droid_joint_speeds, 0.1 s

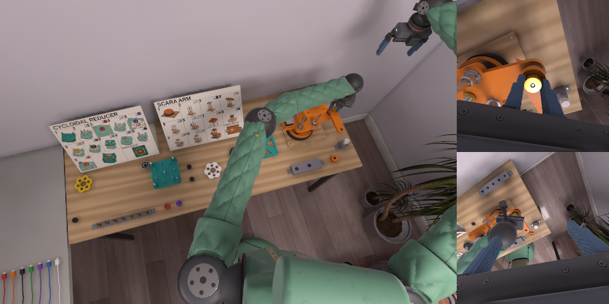R joints 118 41 -119 72 112 -87 22, 944 -406 517, 0 0 -100, 5 -100 0, 110. L joints 83 -11 -101 48 -89 78 -136, 884 -300 170, -1 0 -100, -27 -96 0, 27. Torso joints 791. Base. Camera 170 178 1329, 35 3 -94, 8 -100 0

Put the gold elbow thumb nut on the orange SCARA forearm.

[0.00, 0.00, 0.00, 0.00, 0.00, 0.00, 0.00, 0.00, 0.00, 0.03, 0.00, 0.06, -0.04, -0.03, -0.96, 0.80, 0.000, 0.000, 0.000, 0.00]
